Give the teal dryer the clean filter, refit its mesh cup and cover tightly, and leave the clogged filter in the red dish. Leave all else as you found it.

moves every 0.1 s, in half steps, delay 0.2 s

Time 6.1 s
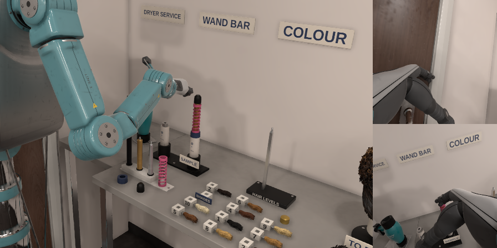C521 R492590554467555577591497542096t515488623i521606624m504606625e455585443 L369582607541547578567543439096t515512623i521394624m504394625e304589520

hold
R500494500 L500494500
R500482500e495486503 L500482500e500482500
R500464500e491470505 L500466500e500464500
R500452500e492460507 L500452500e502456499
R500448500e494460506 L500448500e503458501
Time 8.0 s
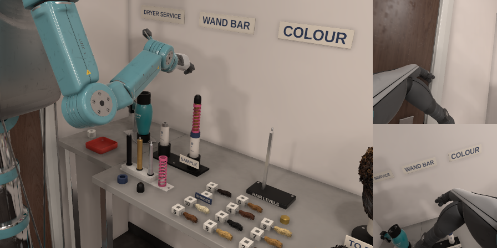C521 R492570554467555577591497542096t515488623i521606624m504606625e452567446 L369562607541547578567543439096t515512623i521394624m504394625e304569520

B507490469
B509487459
B511485449
B513482441
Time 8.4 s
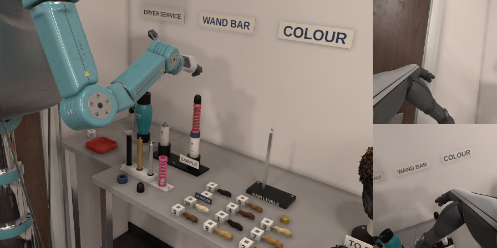C521 R502570543474555579594497534096t515488623i521606624m504606625e453567439 L384562607548547574561543433096t515512623i521394624m504394625e312569526

B515480434
B516479429
B516478426
B516477425
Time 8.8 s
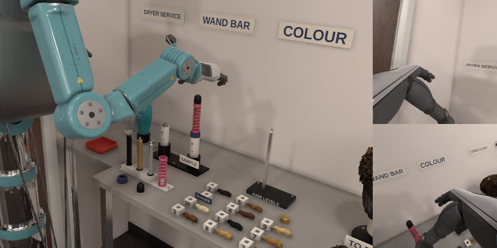C521 R519570521488555583598497517096t515488623i521606624m504606625e453566429 L414562604560547565549543424096t515512623i521394624m504394625e326569535

B516477425
B516477427
B515479432
B514481438
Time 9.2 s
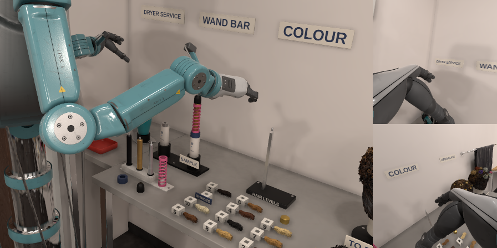C521 R537570482509555583600497491096t515488623i521606624m504606625e448566408 L457562589575547547528543414096t515512623i521394624m504394625e358569546

B512484446
B510487455
B508489465
B505492475
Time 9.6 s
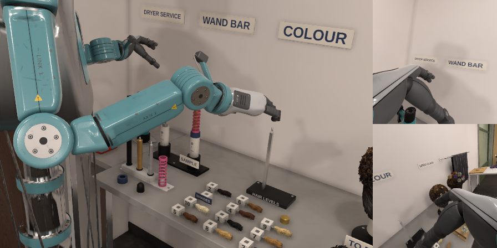C521 R543570457522555581597497476096t515488623i521606624m504606625e444566399 L481562575581547535514543411096t515512623i521394624m504394625e373569548

B503496487
hold
hold
hold
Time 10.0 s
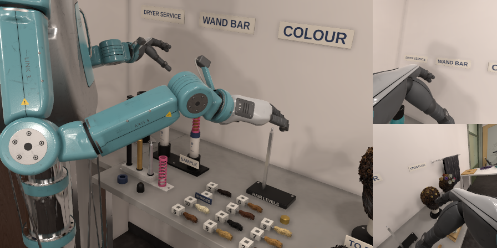C521 R544570446527555579595497469096t515488623i521606624m504606625e441566393 L490562568583547530508543410096t515512623i521394624m504394625e383569548

hold
hold
hold
L504502502499500503500
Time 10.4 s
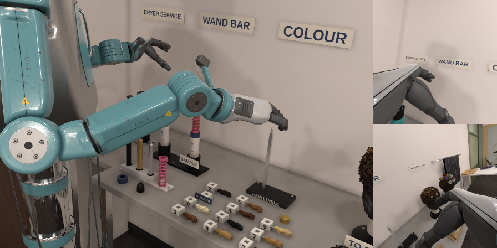C521 R544570446527555579595497469096t515488623i521606624m504606625e441566394 L489562569583547530508543410096t515512623i521394624m504394625e383569548

L510508505
L519512508500500507500
L526516512497502511500e530504515
L533518515497502514500e537504522
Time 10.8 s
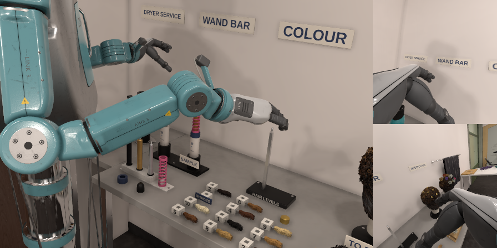C521 R544570446527555579595497469096t515488623i521606624m504606625e441566394 L490563569582548529507543410096t515512623i521394624m504394625e384570548

L540522520496502516500e546502522
L547522523495502519500e552500520
L552522525494504522500e559498525
L557522529494506525500e566496528
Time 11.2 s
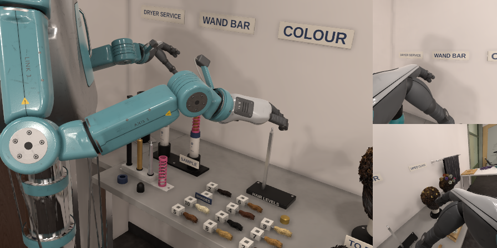C521 R544570446527555579595497469096t515488623i521606624m504606625e441567394 L498568573577558527502541409096t515512623i521394624m504394625e391570552

L561518531490506527500e572492531
L564512534489508528500e578484533
L569504533488510531500e583478534
L569496533486514532500e587470536
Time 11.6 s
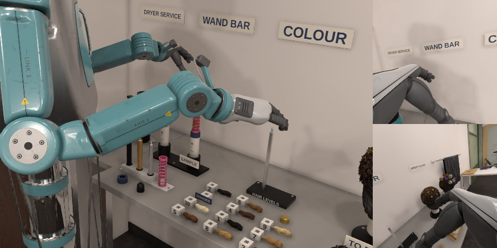C521 R544570446527555579595497469096t515488623i521606624m504606625e441566394 L512573580564574519489533406096t515512623i521394624m504394625e409568559

L563490532486520534500e583462541
L547490532488530542500
L523496535495540550500
L500502535500548551500e533456550
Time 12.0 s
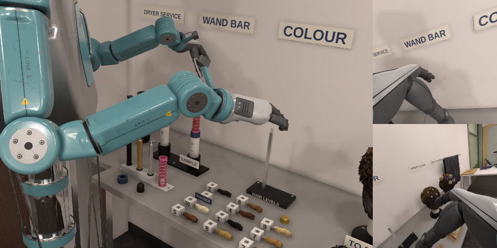C521 R544570446527555579595497469096t515488623i521606624m504606625e441567394 L524572587544590503469519407096t515512623i521394624m504394625e426561568

L481506535502554550500e517462548
L469502535504560549500e509464546
L462496534503564545500e503462547
L461490535500568539500e500460547
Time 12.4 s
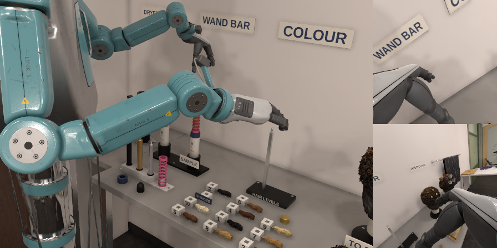C521 R544570446527555579595497469096t515488623i521606624m504606625e441567394 L520574594507600495432501426096t515512623i521394624m504394625e431552579

L455486538497570534500e497460546
L450482541495570531500e492462545
L442484547492568526500e486464543
L435488551490564522500e480466540
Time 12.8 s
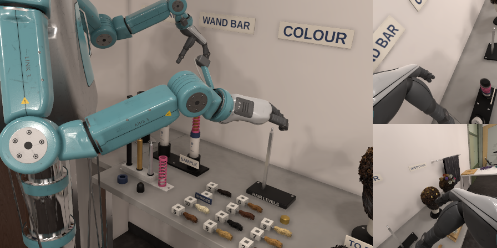C521 R544570446527555579595497469096t515488623i521606624m504606625e441566394 L510571601481598497410481462096t515512623i521394624m504394625e431546586

L428490555490562518500e473468537
L423490555487560513500
L423490555485558509500
L427488553483554503500
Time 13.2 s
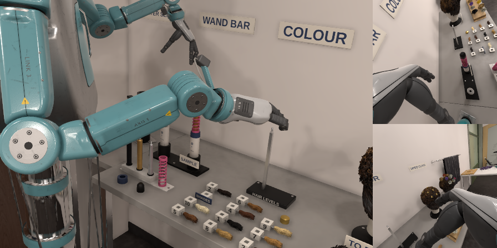C521 R544570446527555579595497469096t515488623i521606624m504606625e441566394 L493568613466594503407466513096t515512623i521394624m504394625e424537597

L434482549484552496500
L439480541485548490500
L445476537486544488500
L451474534488542484500
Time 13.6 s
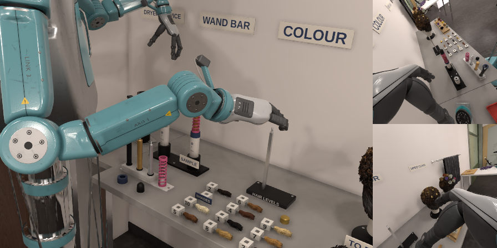C521 R544570446527555579595497469096t515488623i521606624m504606625e441566394 L479565624469595504419471551096t515512623i521394624m504394625e418531602

L456472531489538481500e474474518
L463474527490532480500e475474517
L468476524491528482500e480476514
L474478518494524483500
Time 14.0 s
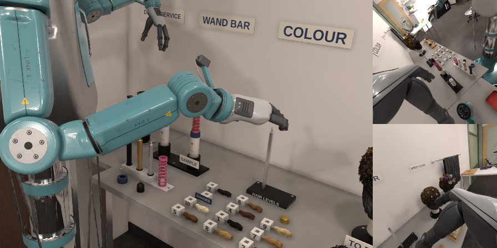C521 R544570446527555579595497469096t515488623i521606624m504606625e441566394 L470559630484599503433487574096t515512623i521394624m504394625e412526606

L479478515495520484500
L482482513496516486500
L487486510497512488500
L491492505498508492500
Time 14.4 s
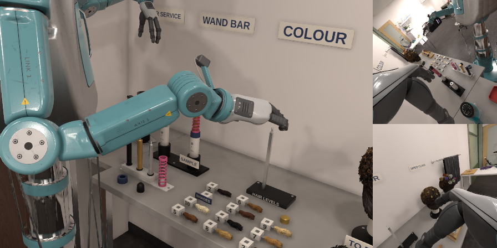C521 R544570446527555579595497469096t515488623i521606624m504606625e441567394 L466555633495600501444497583096t515512623i521394624m504394625e410523608

L495494503
hold
hold
hold
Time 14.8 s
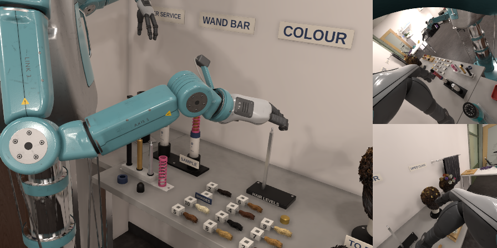C521 R544570446527555579595497469096t515488623i521606624m504606625e441567394 L464553634500600499448500585096t515512623i521394624m504394625e409522608

R500502500 L500502500
R500510500e499510503 L502510499e498508501
R500524500e499524503 L502526499e500524500
R500540500e499538503 L501540502e502540499
R500550500e498544504 L501550502e502550499
R500556500e498546504 L500554500e501552497
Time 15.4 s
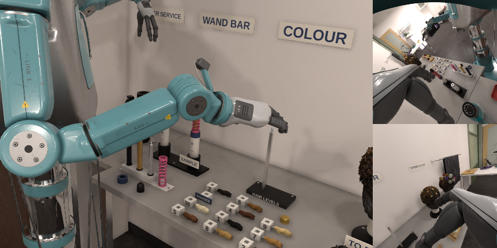C521 R544573446527555579595497469096t515488623i521606624m504606625e441571394 L464557634500600500448500585096t515512623i521394624m504394625e409527608

R500548500e499544503 L500548500e500548500
R500542500e501544502 L500542500e500546500
R500542500e501544502 L500542500e500546500
R500542500e501544502 L500542500e500546500
